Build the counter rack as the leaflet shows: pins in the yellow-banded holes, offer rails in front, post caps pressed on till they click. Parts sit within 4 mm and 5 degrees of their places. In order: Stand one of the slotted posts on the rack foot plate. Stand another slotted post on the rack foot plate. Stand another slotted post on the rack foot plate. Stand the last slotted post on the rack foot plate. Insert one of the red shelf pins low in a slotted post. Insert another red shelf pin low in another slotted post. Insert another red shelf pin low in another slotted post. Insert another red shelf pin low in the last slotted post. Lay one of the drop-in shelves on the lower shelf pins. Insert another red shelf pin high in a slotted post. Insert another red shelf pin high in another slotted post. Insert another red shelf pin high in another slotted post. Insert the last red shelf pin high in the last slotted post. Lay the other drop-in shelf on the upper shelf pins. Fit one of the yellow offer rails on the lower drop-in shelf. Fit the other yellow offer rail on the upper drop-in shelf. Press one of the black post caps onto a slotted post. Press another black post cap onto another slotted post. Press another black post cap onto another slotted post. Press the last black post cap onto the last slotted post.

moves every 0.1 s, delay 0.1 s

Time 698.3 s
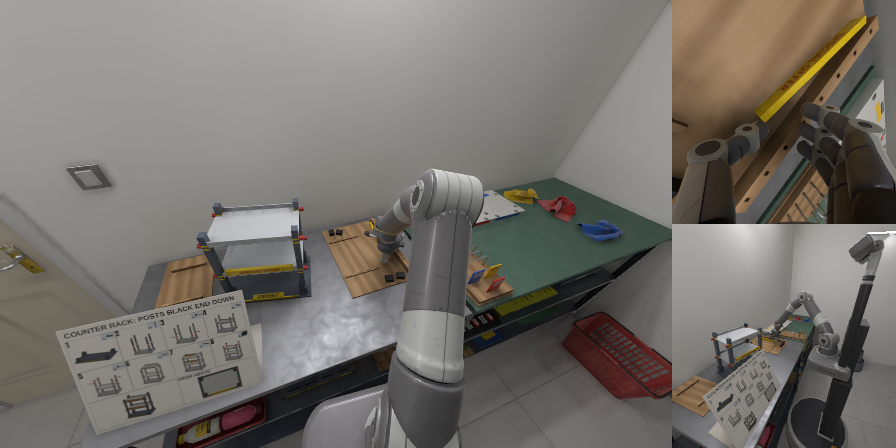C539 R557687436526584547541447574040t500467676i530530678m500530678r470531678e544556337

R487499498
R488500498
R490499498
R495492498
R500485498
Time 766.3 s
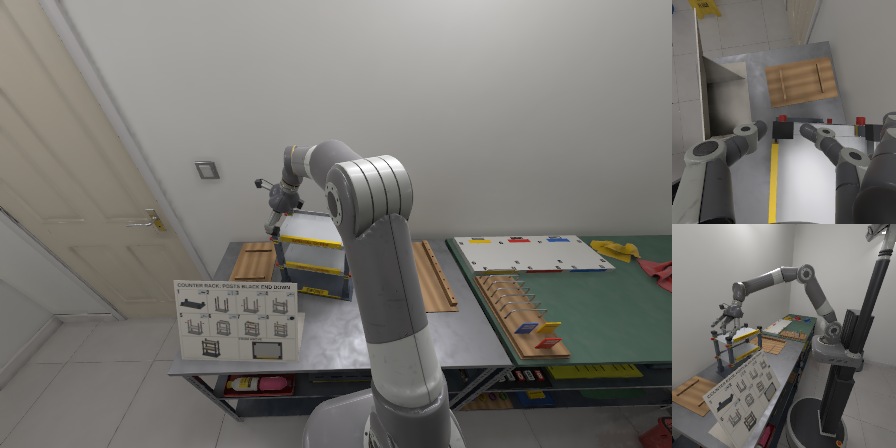C539 R439630413456590509520500598044t500465675i530624657m500532678r470624657e506542319

hold
R502498502499501500500t500504500m500496500
R508491508498503500500t500502500i500499501m500496499r500499501
R517487517497507501500t500500501i500501500m500499500r500501500
R528490529495512502500t500501500m500498500r500500501
R538497538493516502500t500506499i500496503m500491498r500496504
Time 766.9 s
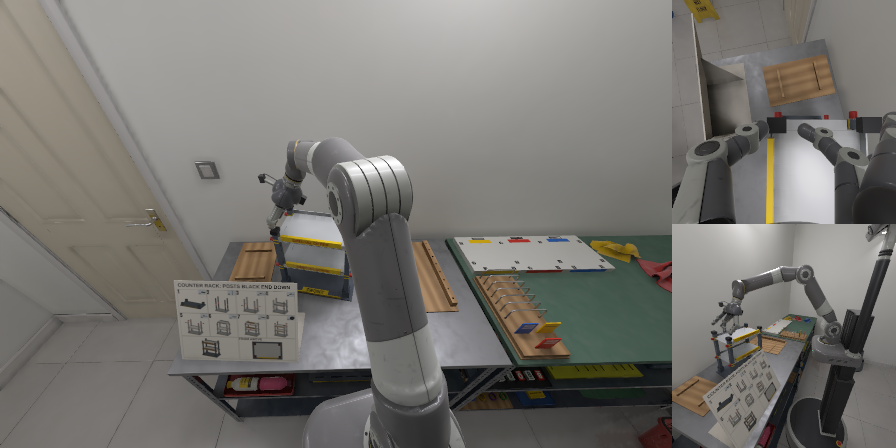C539 R442627417456590509525503597039t500467675i530624657m500529677r470625657e507543321

R543502542492518502500t500501500i500499500m500501500r500499501
R545505540492519502500t500505499i500500499m500494499r500499501
R546506536492518502500t500500501i500503497m500504502r500502498
R549508532492518502500i500503497
R551512530493518502500i500503497m500504501
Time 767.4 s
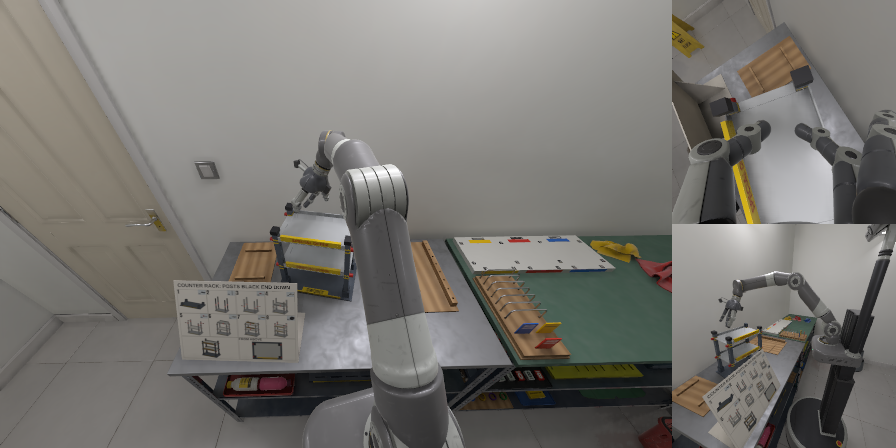C539 R466627438457590510555518582031t500471675i530618663m500525677r470623659e511553334

R552514527493518502500i500503497r500503497
R550517524493518501500
R550522522494518500500i500505496
R548527521496518498500i500506495
R546531519498518497500
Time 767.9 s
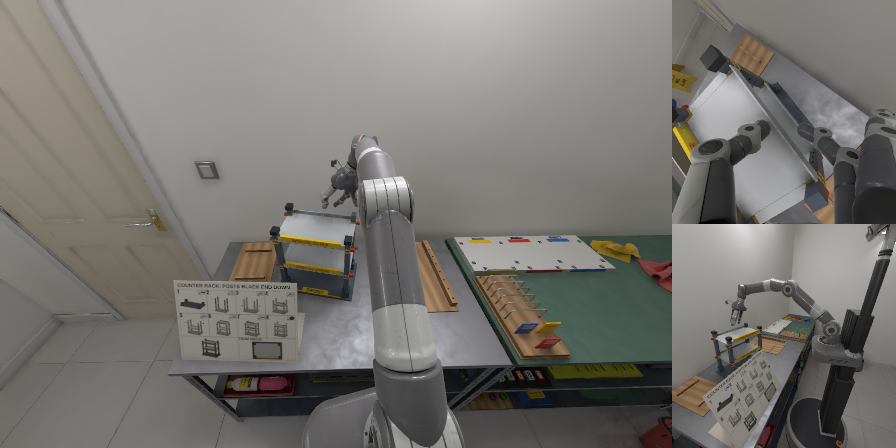C539 R494636452458590512579529555036t500469676i530616665m500529678r470622659e520564345

R543535517499518496500i500505496
R541539515500519495500i500505496
R540541513500518494500i500505496
R539541511501517494500i500503497
R538544508501517493500
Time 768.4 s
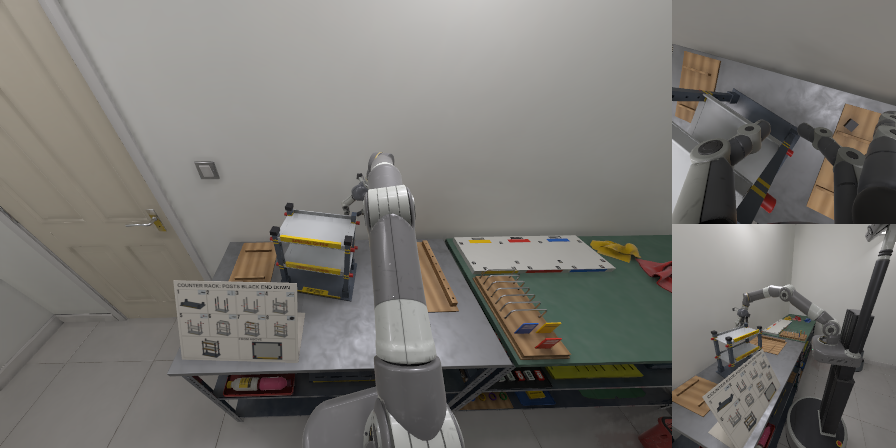C539 R518656461471593521594524523036t500470676i530622659m500529678r470622659e524572351

R538544506501517492500
R536545504501517492500
R536546502502517492500
R536547500502516492500
R535546499501515492500
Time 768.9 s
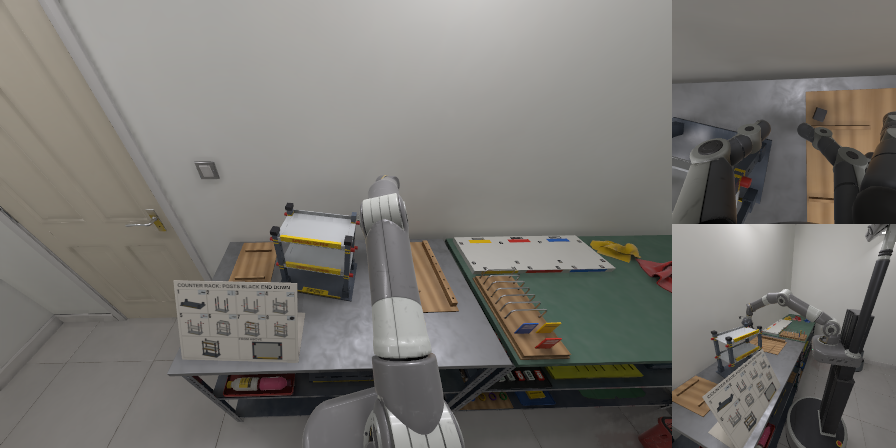C539 R540681464491596528599512492036t500470676i530624657m500529678r470622659e523581355

R532547499501514492500
R526544500501512493500
R517535499501509495500
R509523500501505497500
R503510500
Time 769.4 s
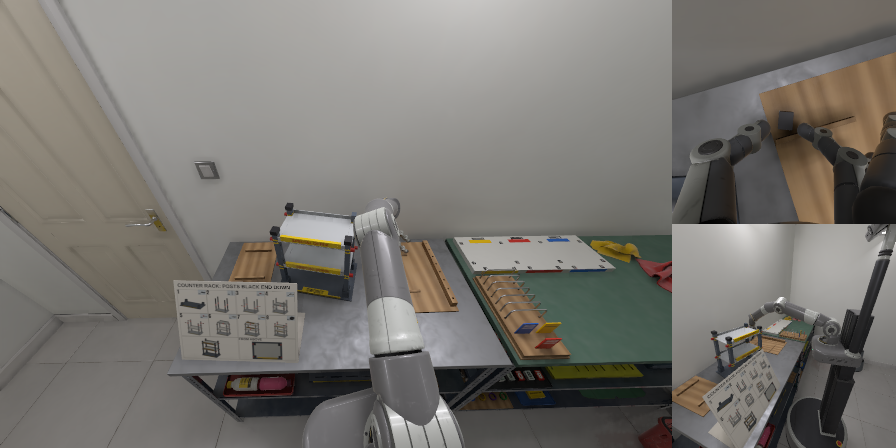C539 R556705464509596528595501468036t500470676i530624657m500529678r470622659e521595360

hold
R500500500
R500500500
R499502500
R498509501501500500500
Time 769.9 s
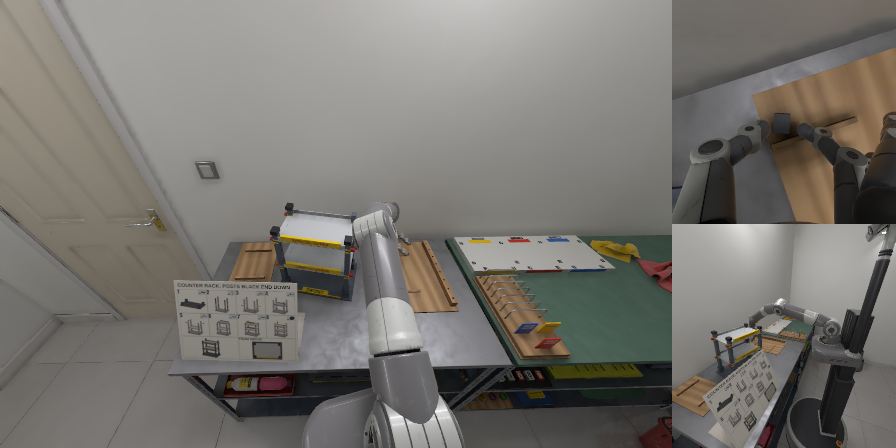C539 R557708464510595528594500467036t500470676i530624657m500529678r470622659e520597361

R498515502
R499515501
R500513501
R500511500
R500510500
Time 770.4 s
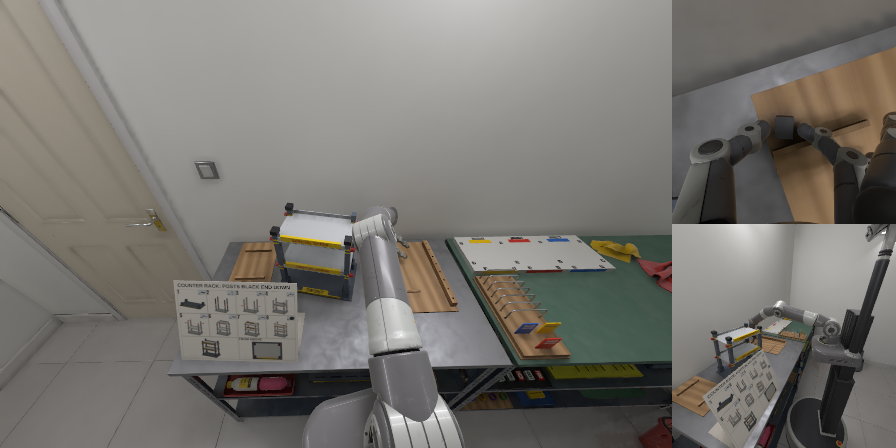C539 R556714465510595529594500467036t500470676i530624657m500529678r470622659e521602362

R500505500
R500501500
hold
Rt500505500m500495500r500502498
hold
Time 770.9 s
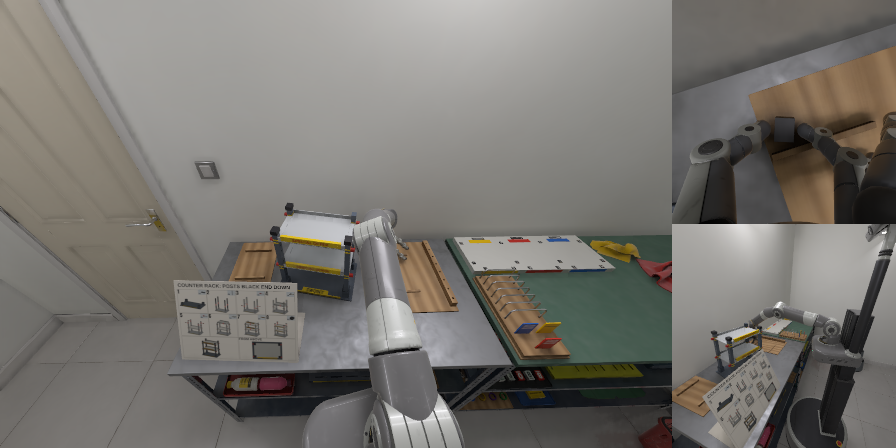C539 R556717465510595529594500467035t500470676i530624657m500529678r470622659e521603363

Rt500505500m500495500
Rt500506500m500495500r500503497
Rt500506500m500495500
Rt500506500m500495500
Rt500504499i500499501m500494498r500503497
Rt500508497i500493506m500487495r500499500
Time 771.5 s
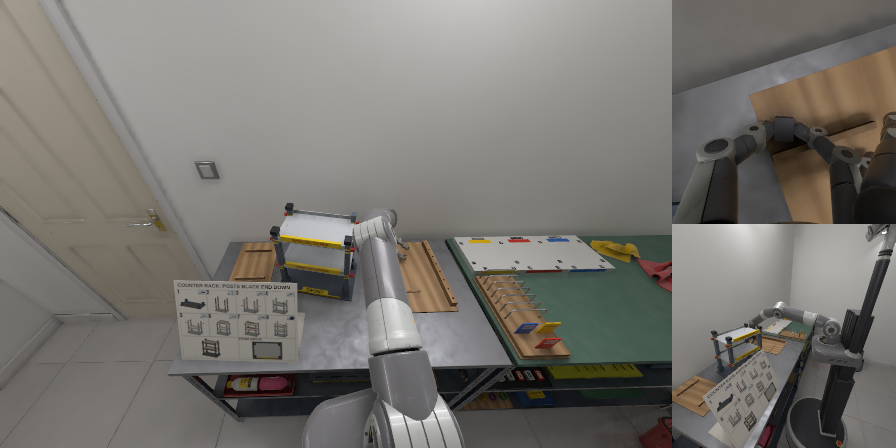C539 R556716465510595529594500467023t500476677i530624657m500523679r470621661e521603363

Rt500512495m500480492r500496503
Ri500492506r500494505
Rt500513495i500492506m500480492r500495504
Ri500492506r500496503
Ri500492505
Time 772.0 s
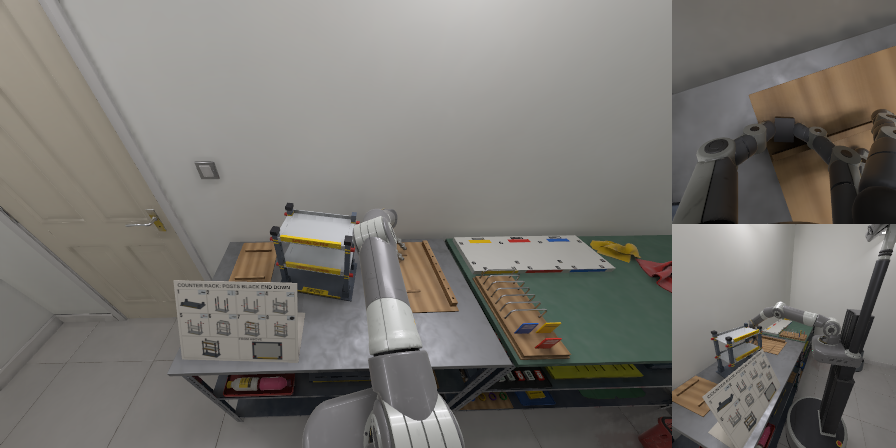C539 R556717465510595529594500467021t500477676i530614665m500521678r470612668e521603363

Ri500492505r500497502
Ri500492505
Ri500492505
R500499500i500492504r500499500
R500492500
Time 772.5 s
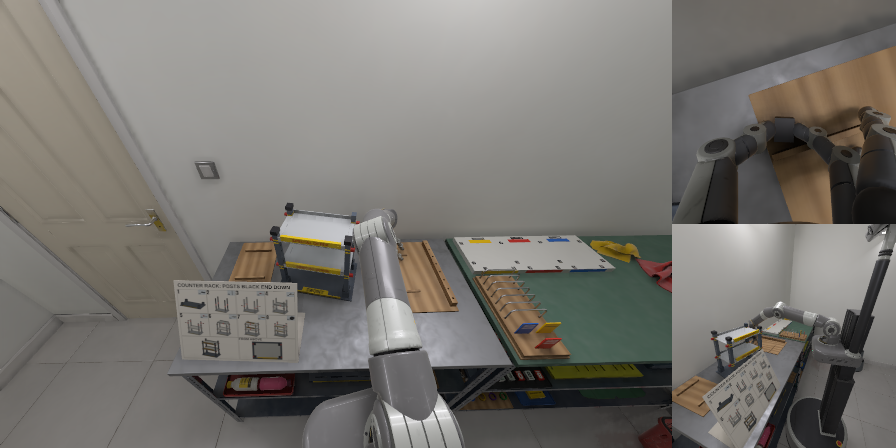C539 R556717465510595529594500467021t500477676i530602673m500521678r470608670e521603363

R500487500t500510497i500496502m500483494r500497502
R500490500t500506498i500495502m500489496r500494503
Ri500497501m500490497
Rr500497501
R500500500r500497501
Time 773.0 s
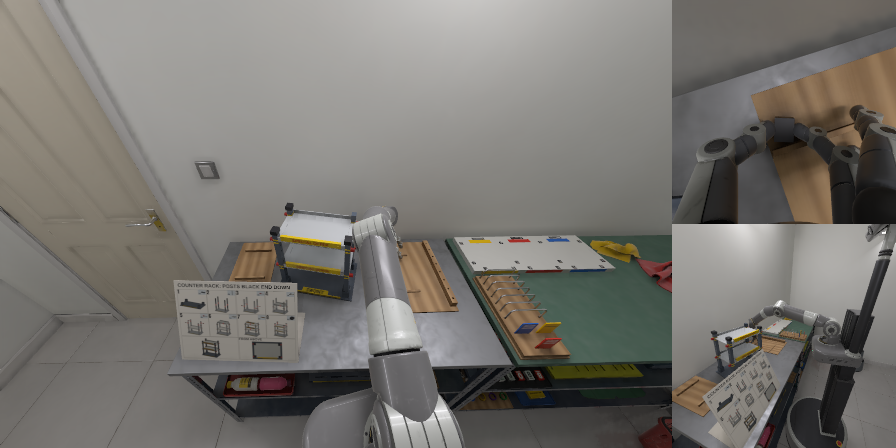C539 R556713465510595529594500467022t500476676i530594676m500522678r470601674e521601362

R499495499r500496502
R497483499
R494469498499499500500t500506498i500501500r500496502
R489458496498498501500
R484452494497497502500t500507498m500488496
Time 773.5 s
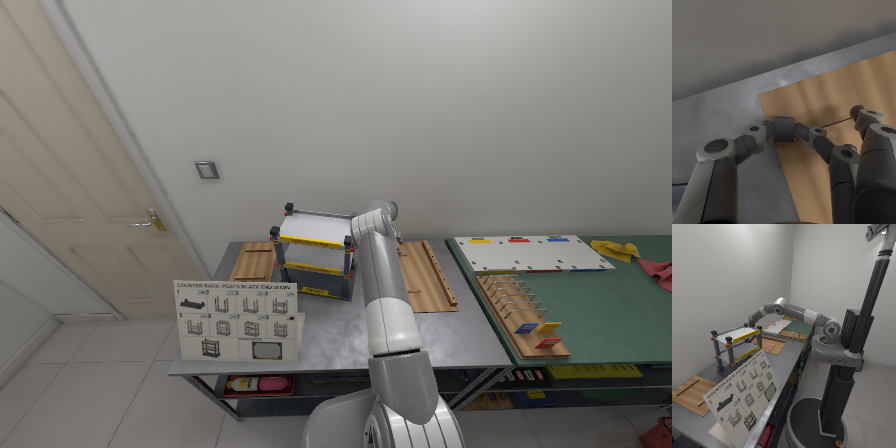C539 R554704464510595529595500468022t500476676i530595676m500522678r470597676e519596361

R481449493497497503500t500508497m500486495
R479449491497497503500t500510497i500499500m500484494r500499500
R478450489497496503500t500511496m500482493
R479451487496497503500t500512496m500480493
R479451486497497503500t500513495m500479492
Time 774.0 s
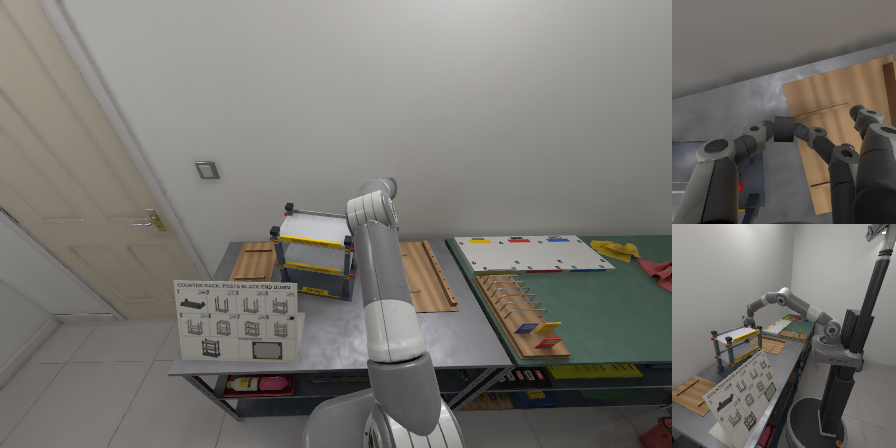C539 R544676459503597525596504474021t500477676i530594676m500521678r470595676e515578353

R480452485498497503500
R481451482498498503500m500480492
R484451481498498503500t500513496
R486451480500499503500
R485452478500499504500
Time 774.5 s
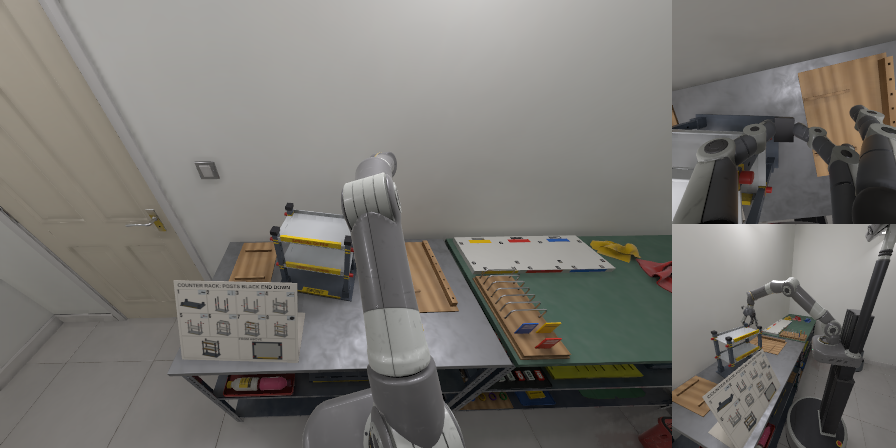C539 R534649450497597524597508477021t500477676i530595676m500521678r470595676e512561342

R482454476499499505500
R478458474498498506500
R473465472496497508500
R471475473495497508500
R476491479496497507500
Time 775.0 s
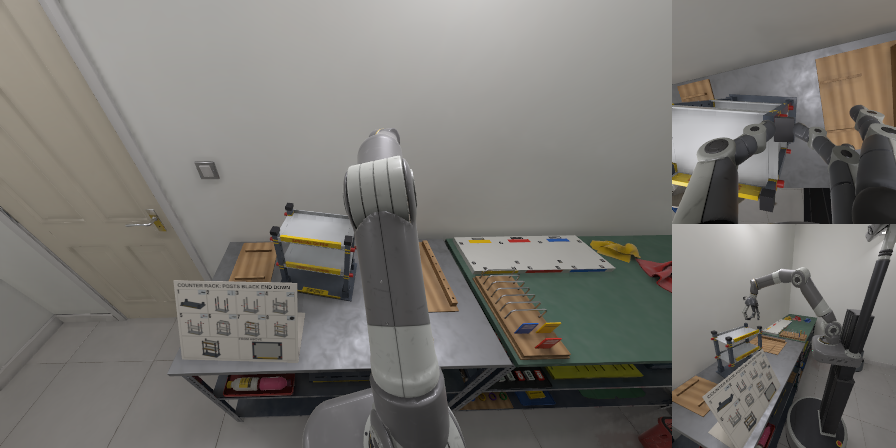C539 R521627436486597522596519480021t500477676i530595676m500521678r470595676e512546327

R484503487497498505500
R493505494t500512496
Rt500508497i500499501m500486495r500499501
R499500499499499501500t500506498m500490497
Ri500500501
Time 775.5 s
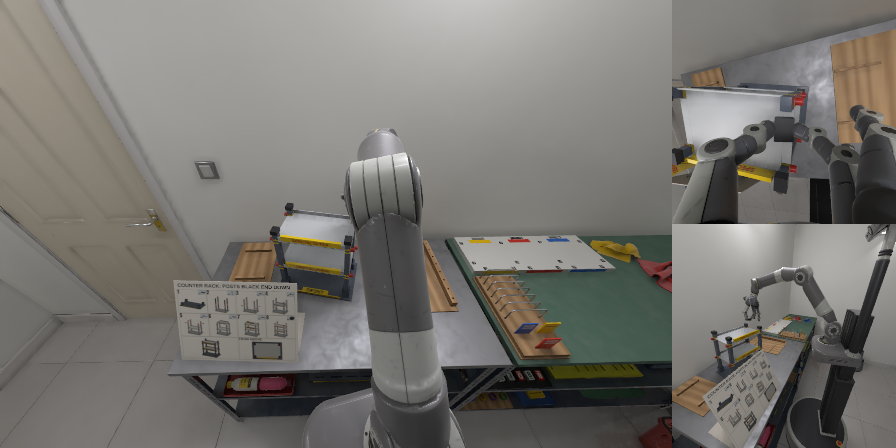C539 R515627431480596518595524482021t500476676i530594676m500521678r470595676e512543322

Ri500501500r500500499
R501501503i500501499r500501499
R502503510
R504506518500501500500
R504508520
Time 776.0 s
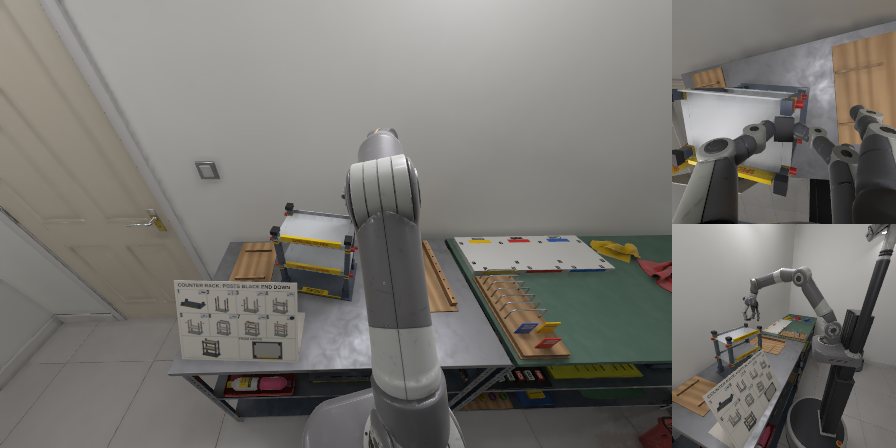C539 R516628434479596518595524482022t500476676i530595676m500522678r470595676e513545325

R503508517
R502507508
R500507502
R500507499
R499505499
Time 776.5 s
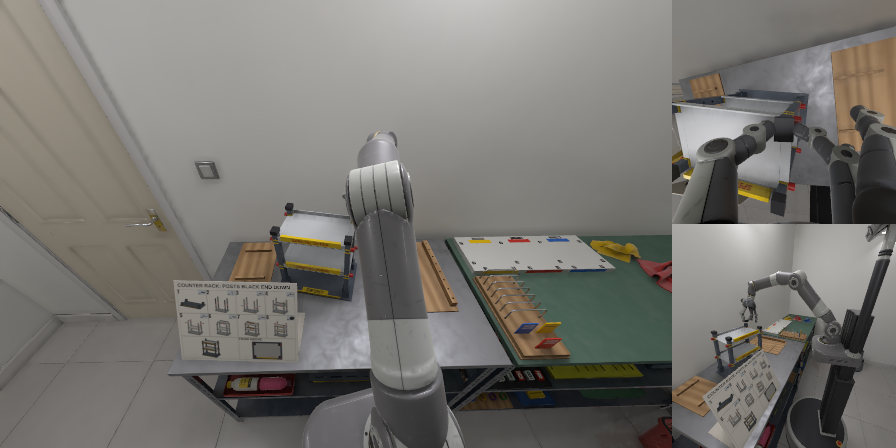C539 R517632440479596518595524481022t500476676i530595676m500522678r470595676e513550332

R498502499
R496501497
R494500496
R494500496501500498500
R495500497503501494500
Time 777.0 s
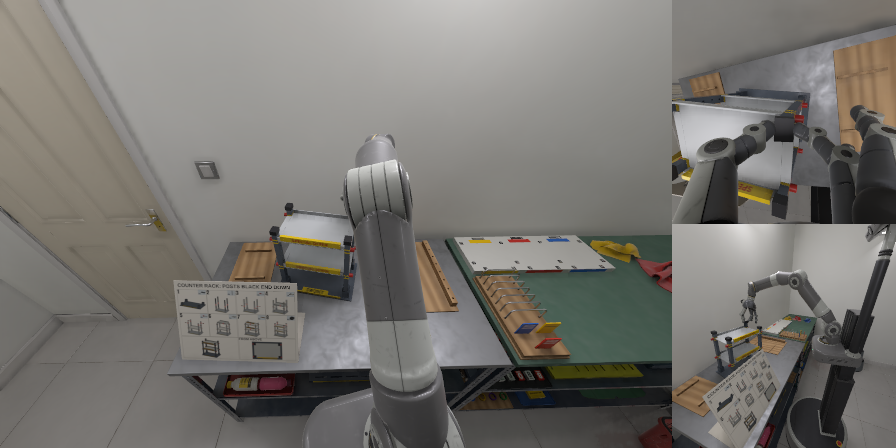C539 R515633438480596518595524481022t500476676i530595676m500522678r470595676e512549330

R495501497505502491500
R495501497506502488500t500507498m500488496
R496502497506501487500t500508498m500486495
R496503499507500487500t500510497m500484494
R498503500506500489500t500511496m500482493
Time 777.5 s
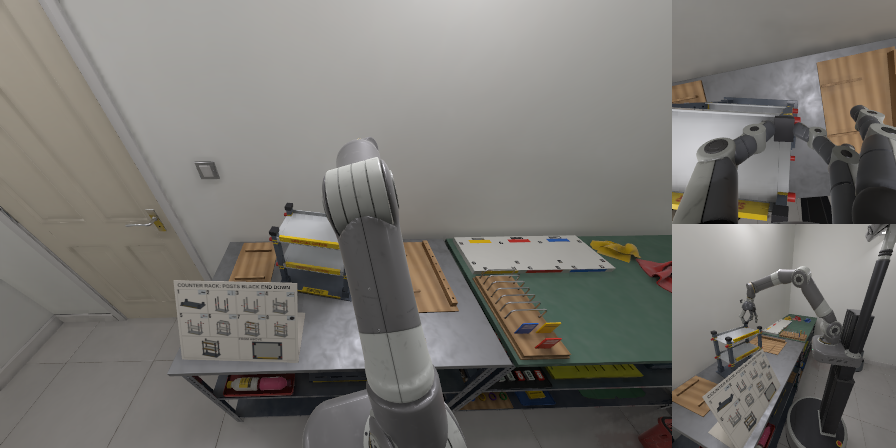C539 R513634437499596528598507481022t500476676i530595676m500522678r470595676e504545323

R501503501503501493500t500512496m500480493
R504504502t500510497i500499501m500484494r500499500
R504506502t500506498m500490496r500499501
R503505500
Rr500501500
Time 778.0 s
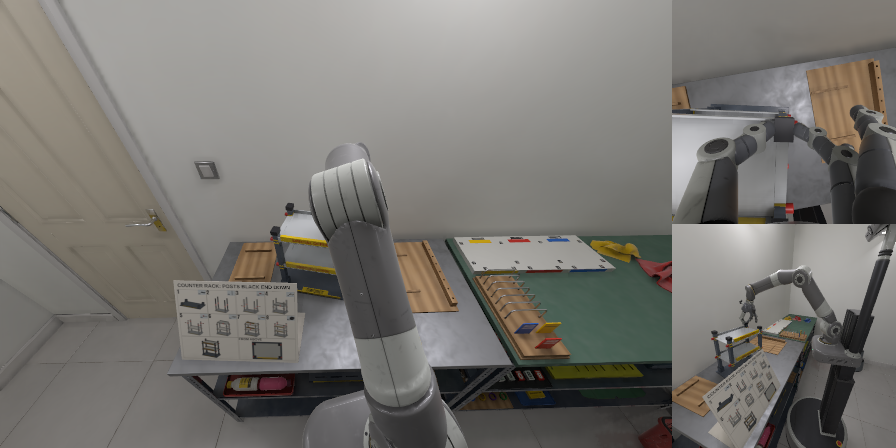C539 R514636438507595532598499480022t500476676i530595677m500521678r470594676e500545321

Rt500508498m500487496
Rt500509497i500500499m500485495
Rt500510497m500483495
R500500500t500512496m500481493
Ri500501500r500499500
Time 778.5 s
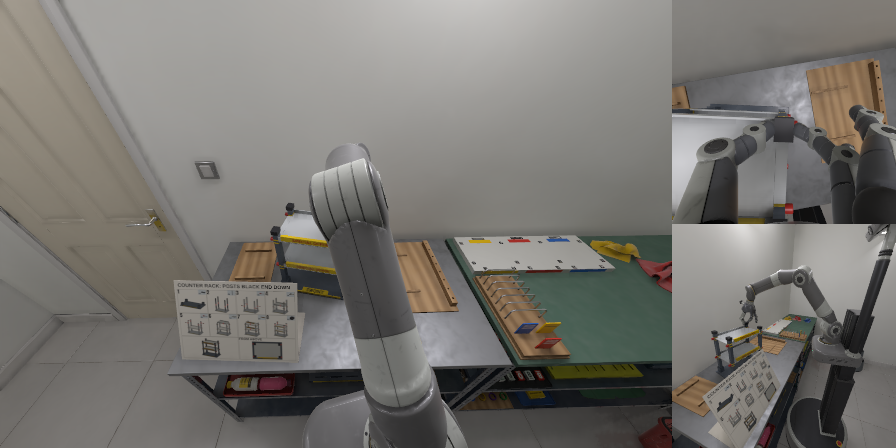C539 R515636438507594532598499480021t500476676i530594676m500521678r470595676e500545321

hold
hold
hold
Rt500506498m500491497
Rt500499500m500499500
Rt500498500m500501500
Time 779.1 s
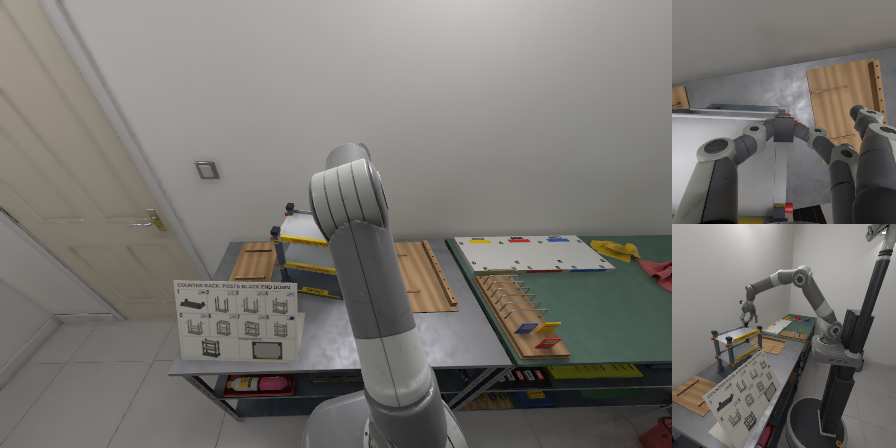C539 R515636438507595532598499480021t500476676i530595676m500521678r470594676e500545321

Rt500497500m500503500
Rt500497500m500504500
Rt500495500i500509496m500506500r500509496
Ri500517491r500517491
Ri500519489r500517491
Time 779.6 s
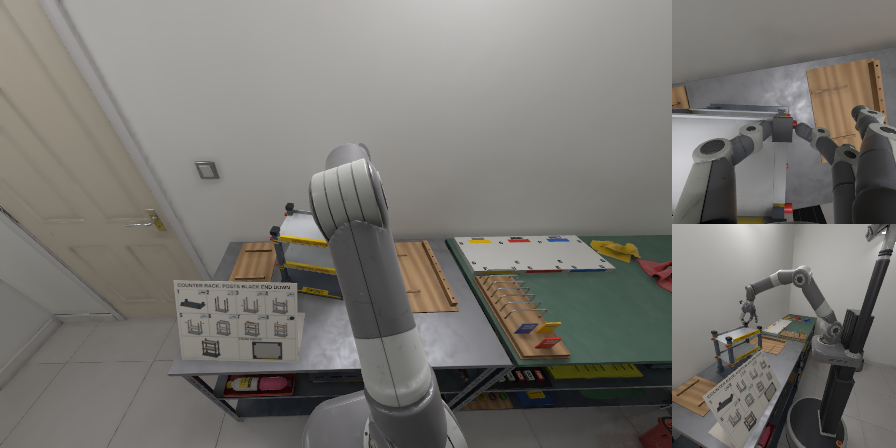C539 R515636438507595532598499480032t500471676i530600674m500527678r470599674e500545321

Ri500515490r500516490
Ri500512491r500515489
Ri500510492r500511491
Ri500507494r500507494
R500497500
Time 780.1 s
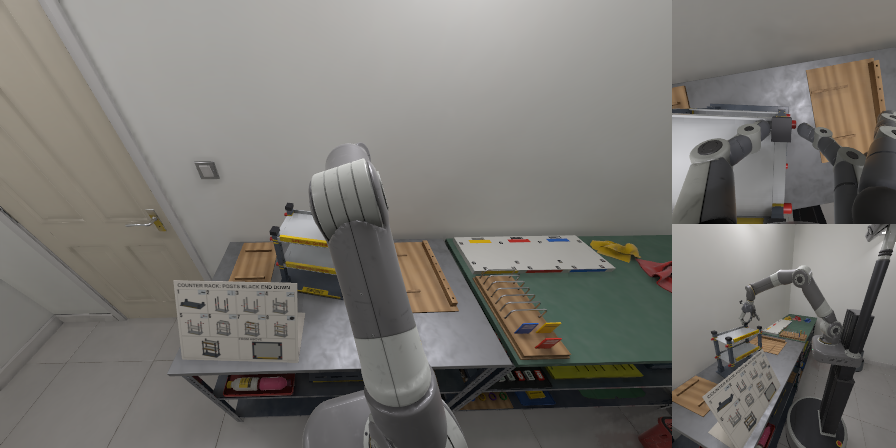C539 R515636438507595532598499480036t500469676i530622660m500529678r470622659e500545321

R500491500r500502498
R500487499i500502498
R500486499i500503497
R500489500
hold
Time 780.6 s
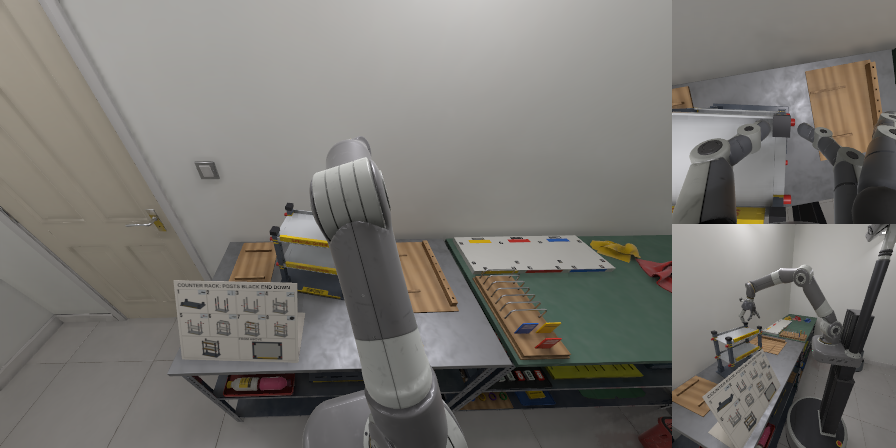C539 R515631438507595532598499480036t500469676i530622659m500529678r470624657e500544320

R501499500i500504496
hold
hold
R494493498498496498500
R487487495496491495500
R478490491494485492500
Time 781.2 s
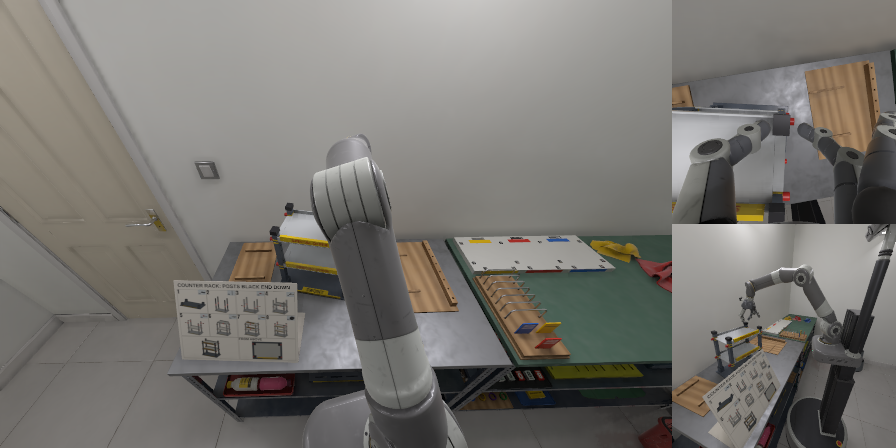C539 R514629437507595531598498483036t500469676i530622659m500529678r470624657e500544319

R472497487492481490500
R468502487491479489500
R467503487491478488500
R468502486491478488500
R467501485491479488500
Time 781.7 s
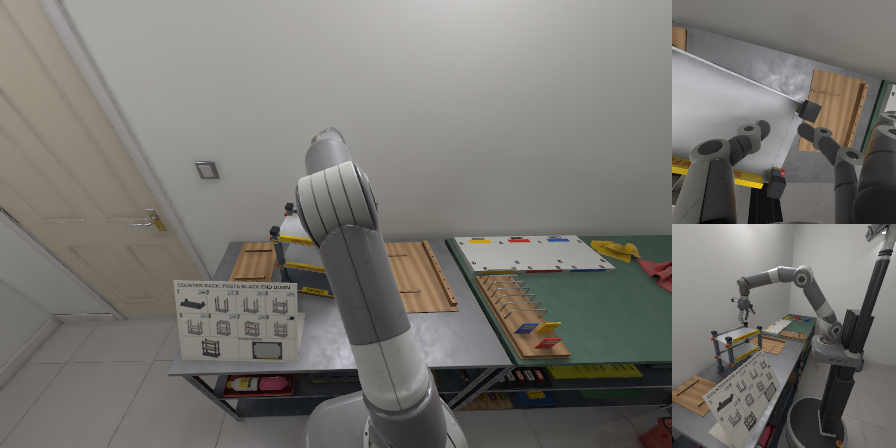C539 R499627431516596522596480520036t500469676i530622659m500529678r470624657e495545318

R466501485490479488500
R465500485490479488500
R465498485490479488500
R465496485490478489500
R464496484491478489500
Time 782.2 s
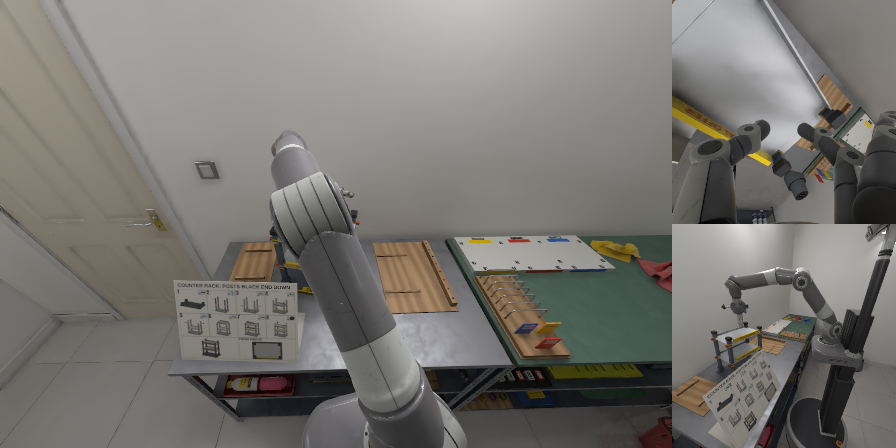C539 R481627422531594514573467560036t500469676i530622659m500529678r470624657e485550318

R464495484491479488500
R462495483491479488500
R462495484491478489500
R463494484491478489500
R464493483491478488500
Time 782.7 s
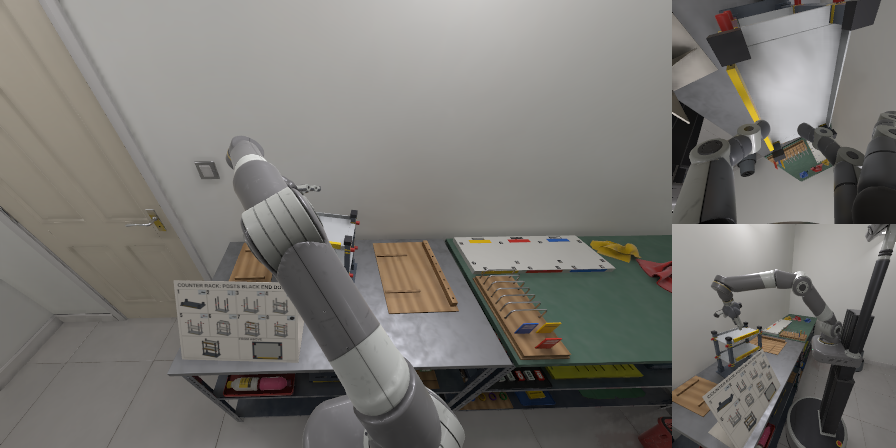C539 R460624414544588515533469589036t500469676i530622659m500529678r470624657e475555316

R464495483491479488500
R464496484491479488500
R465497484491479488500
R465497483491478488500
R466497483491479489500
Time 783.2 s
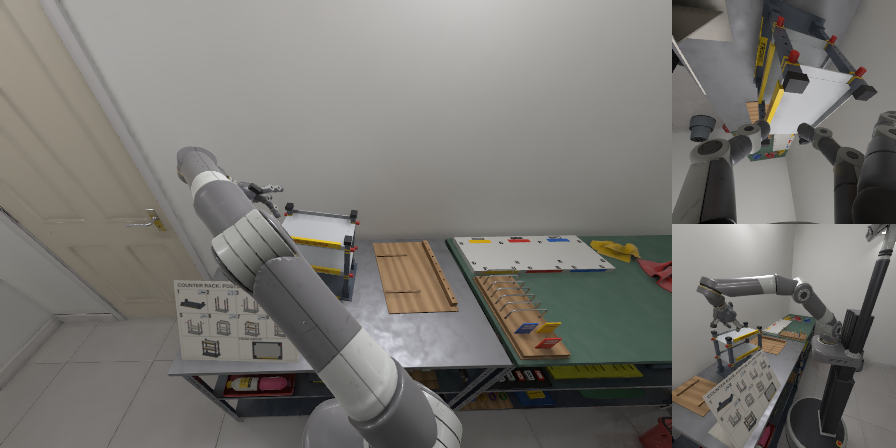C539 R440621405556580522487483598036t500469676i530622659m500529678r470624657e463563313

R469498485492481489500
R476499489494485491500
R483499492496489494500
R492499496498495497500
R498500498499499499500
